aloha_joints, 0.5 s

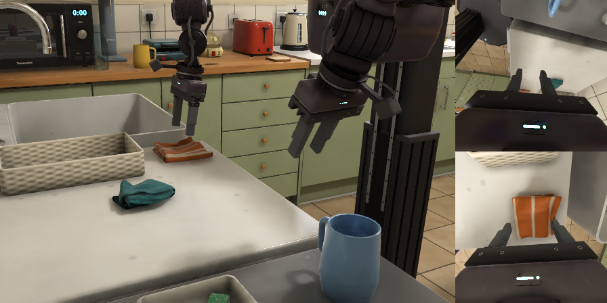R joints 98 51 -116 118 -66 -12 -25, 426 -201 930, 14 0 -99, 0 -100 0, 85. L joints 101 85 -103 115 -71 20 40, 407 295 1021, 5 -43 -90, 99 12 0, 37. Torso joints 792. Base. Camera 847 890 1258, -43 -85 -32, -90 44 2
[1.760, 1.479, -1.804, 2.010, -1.233, 0.349, 0.703, 0.33, 1.707, 0.888, -2.025, 2.058, -1.160, -0.214, -0.444, 0.77, 0.792, 0.000, 0.000, 0.000]

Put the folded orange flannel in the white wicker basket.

[1.760, 1.479, -1.804, 2.011, -1.233, 0.349, 0.703, 0.33, 1.685, 0.896, -2.037, 2.041, -1.135, -0.231, -0.472, 0.72, 0.792, 0.000, 0.000, 0.000]
